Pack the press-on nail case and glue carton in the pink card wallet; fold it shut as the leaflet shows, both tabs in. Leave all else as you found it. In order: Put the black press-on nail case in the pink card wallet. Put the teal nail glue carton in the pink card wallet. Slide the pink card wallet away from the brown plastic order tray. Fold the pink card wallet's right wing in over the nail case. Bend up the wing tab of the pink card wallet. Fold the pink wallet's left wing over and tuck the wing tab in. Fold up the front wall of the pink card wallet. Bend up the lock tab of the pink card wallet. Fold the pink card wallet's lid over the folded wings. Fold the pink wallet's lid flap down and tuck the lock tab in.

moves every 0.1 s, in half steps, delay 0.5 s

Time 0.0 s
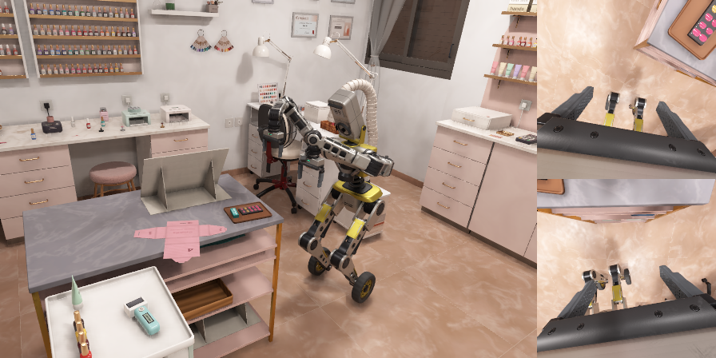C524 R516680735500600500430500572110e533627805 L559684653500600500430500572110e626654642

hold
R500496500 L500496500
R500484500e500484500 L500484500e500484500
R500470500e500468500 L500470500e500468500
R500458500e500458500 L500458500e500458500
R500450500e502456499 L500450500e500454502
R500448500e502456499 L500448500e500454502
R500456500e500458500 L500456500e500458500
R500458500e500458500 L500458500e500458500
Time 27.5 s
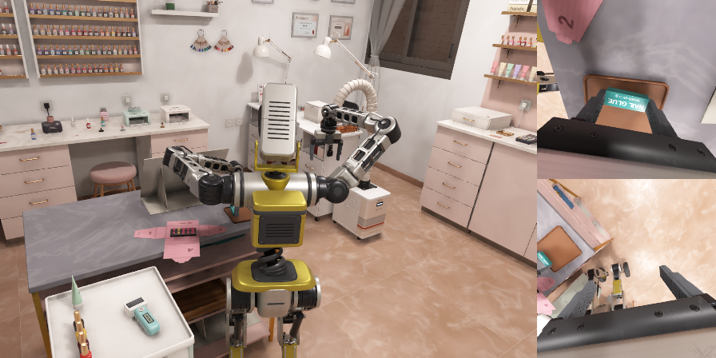C524 R572650643500600500599500511110e616597587 L472720642500600500468500595068e413643607

L420502449500438502500
L419502451500438500500
L419504451498438500500
L420504449498438501500
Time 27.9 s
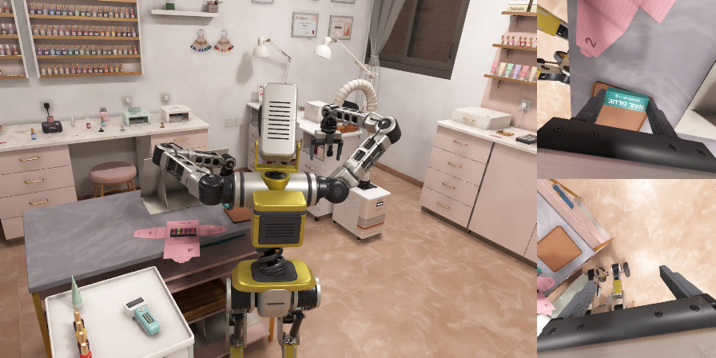C524 R572650643500600500599500511110e617597587 L461711635500600500443500583068e403638597

L420502449500438502500
L420504449500438500500
L429514456500448500500
L443524465500460502500
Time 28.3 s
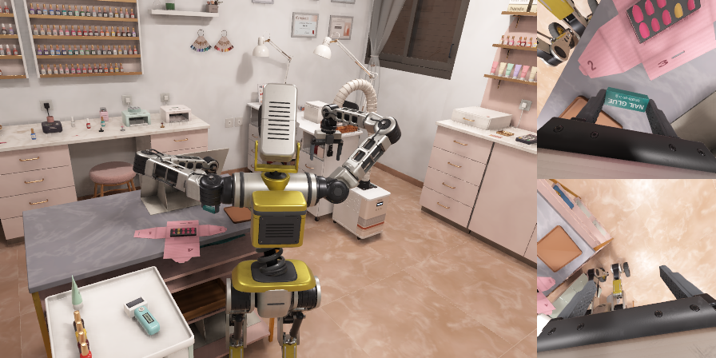C524 R572650643500600500599500511110e616597587 L444711624500600501412500547068e390640578

L466528479500476502500
L487526493
L496516499500498500500
hold
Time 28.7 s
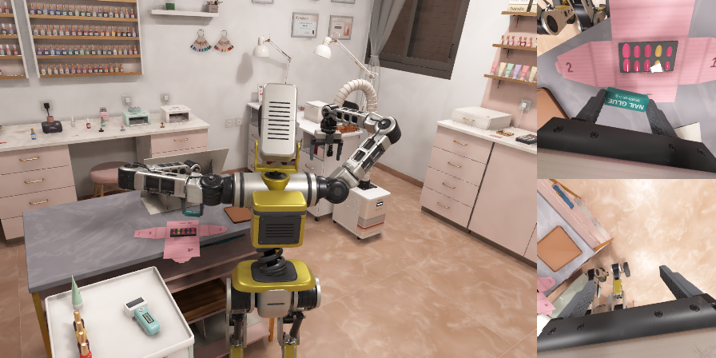C524 R572650643500600500599500511110e616597587 L426712613500600500400500502068e384646555

hold
hold
hold
hold
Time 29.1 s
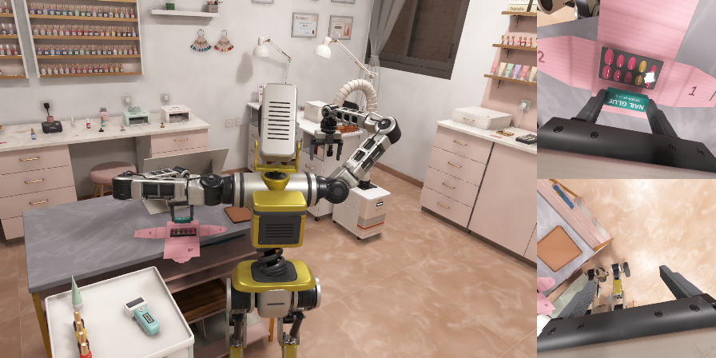C524 R572650643500600500599500511110e616597587 L418717608500600500402500482068e384649546

hold
L500510500
L500520500
L498526500
L498524500
L500518500
L500512500
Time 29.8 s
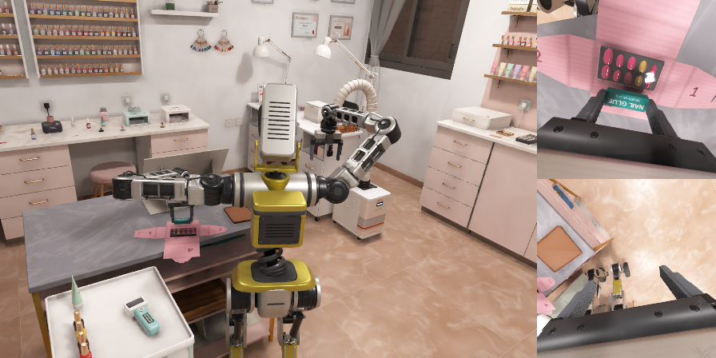C524 R572650643500600500599500511110e616597587 L417718608500600500402500481068e384649546

hold
hold
hold
L500500500500500500520
